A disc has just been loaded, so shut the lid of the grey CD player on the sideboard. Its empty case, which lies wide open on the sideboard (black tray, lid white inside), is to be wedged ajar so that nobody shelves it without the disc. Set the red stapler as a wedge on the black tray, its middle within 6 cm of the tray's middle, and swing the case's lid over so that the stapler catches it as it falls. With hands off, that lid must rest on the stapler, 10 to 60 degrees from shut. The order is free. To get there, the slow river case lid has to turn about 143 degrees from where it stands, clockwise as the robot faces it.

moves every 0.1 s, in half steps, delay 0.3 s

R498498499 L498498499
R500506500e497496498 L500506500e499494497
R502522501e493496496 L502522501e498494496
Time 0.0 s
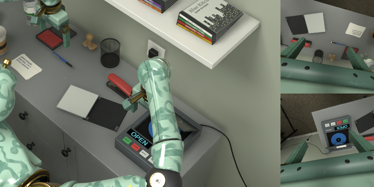C551 R521784449500600499424500566110e526749380 L441788538501600500425501566110e371752532

R502534501e494504494 L502534501e497504498
R500534500e496512495 L500534500e496510500
R497524498e496508495 L497524498e494506499
R496506495e494496494 L495506497e496496495
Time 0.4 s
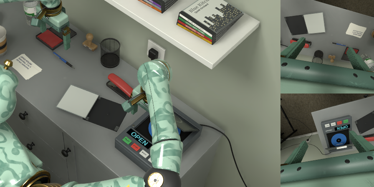C551 R521788449500600499425500566110e526749379 L441792538500600500425501566110e370752532

hold
hold
hold
hold
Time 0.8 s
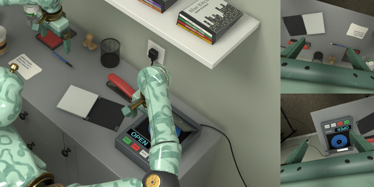C551 R521792449500600499425500566110e525750378 L441796538501600500425501566110e369753532

R506506509504500498460 L506504499500496500462
R516512519506500494460 L515510498499488497500
R536526537512500489460 L529522499500478496500
R552538553518500483460 L540530499501472494500
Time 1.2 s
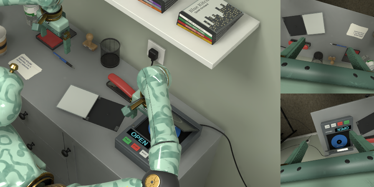C551 R521792449500600499425500566109e524750378 L441796538501600500425501566110e369752531

R562544562523500482460 L549534497501466494500
R566546567524500480471 L552536500500464493500
R567548570525500478500 L552536500501462491500
R565550569525500478500 L552538500501462491500
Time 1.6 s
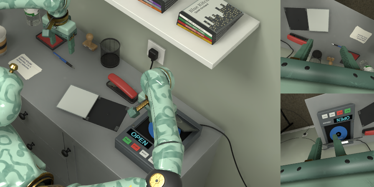C551 R529799458509599509424501566017e527754381 L448801538504600500415503552072e373753532

R558552562522500480500 L552536500501462491500
R552556553518500486500 L553538498501462491500
R538562540 L552538500501462491500
R525566528505500496500 L552536500501462491500
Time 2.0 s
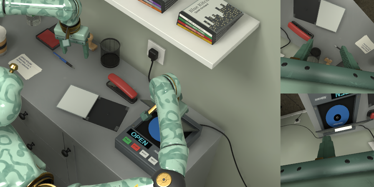C551 R543810473523594525425500566000e531764386 L459810538508600502404508526072e382756531

R508562510 L552536500501462491500
R494558491 L550538498503462492500
R483556478 L550536498503462492500
R478554475e504516474 L552536500501462491500
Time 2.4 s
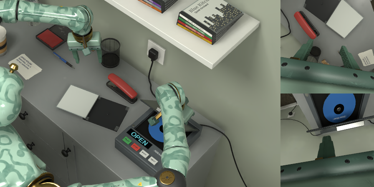C551 R551823481527591531424500566000e532773391 L471818538513599505401513498072e391758530

R479556477 L551536501501464491500
R481556481 L551538501501462491500
R486554484 L551536501501462491500
R490544489 L551536501503462492500
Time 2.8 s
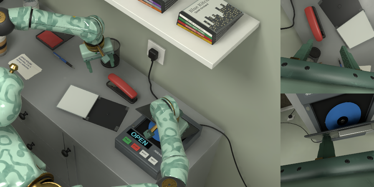C551 R547835477528591532424500566000e533778388 L482826538516598509406518470072e401762527

R494534491 L549538500503464492500
R496524495 L548540499503466492500
R498514499 L537544502501472494500
R498506499 L525546501501482494500
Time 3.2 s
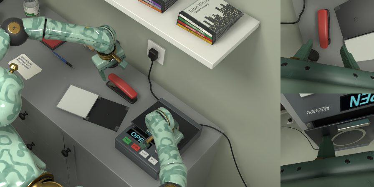C551 R544846474527591532424500566000e534783385 L493835539517597514419522445072e412767521

R498502499 L512540500500490496500
L503528499
L498514499
L500504500
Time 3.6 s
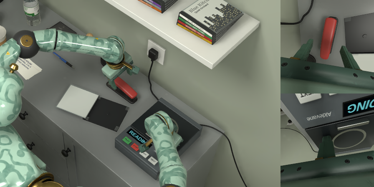C551 R544849474527591532424500566000e534784385 L501844539518597518431525432072e421775516

hold
hold
L498498499
hold
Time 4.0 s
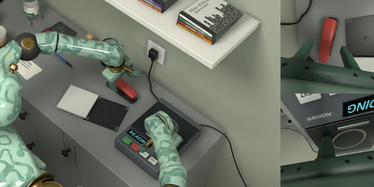C551 R544849474527591532424500566000e534784385 L501847539518597518432526431072e421778515

hold
R498498499
hold
R498498499501500498500
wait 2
R498490496 L498504503e502496497
R497476493 L497512508500496500500
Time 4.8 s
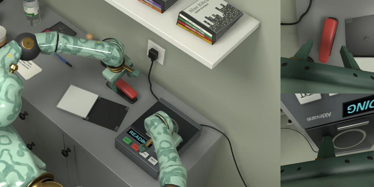C551 R544849474528591532424500565000e534784385 L501847539518597518432526432072e421778516

R497456486 L497522512500494500500
R498442477 L495532516500494500500
R505432461 L498538515500494500500
R513430449500500500540 L503538511
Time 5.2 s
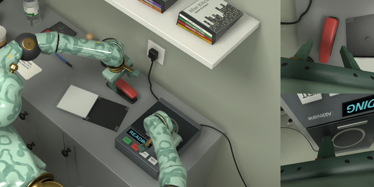C551 R544847473528591532424500566000e534784384 L501849540518597518433526431072e422778515

R519436443499500502540 L506536506
R520444444499500502540 L505532508
R514460459500500500540 L504522505
R510474473500500500540 L503514502
